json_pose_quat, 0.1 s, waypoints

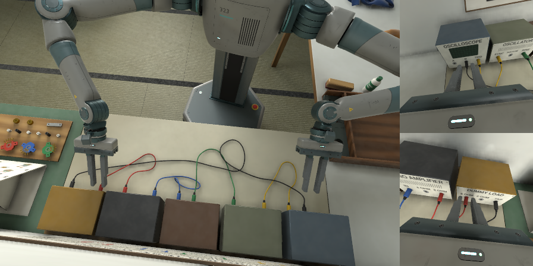R 788 -315 73, 71 15 -68, 20 -98 0, 28. L 597 390 112, 80 16 -57, 19 -98 0, 28. Camera 865 76 925, -39 -12 -91, -30 95 1
{"right": {"position": [0.788, -0.315, 0.073], "rotation": [0.040, -0.913, -0.092, -0.395], "gripper": 0.028}, "left": {"position": [0.597, 0.390, 0.112], "rotation": [0.046, -0.883, -0.084, -0.460], "gripper": 0.028}}

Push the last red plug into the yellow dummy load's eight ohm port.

{"right": {"position": [0.790, -0.316, 0.142], "rotation": [0.040, -0.892, -0.091, -0.442], "gripper": 0.060}, "left": {"position": [0.598, 0.390, 0.111]}}
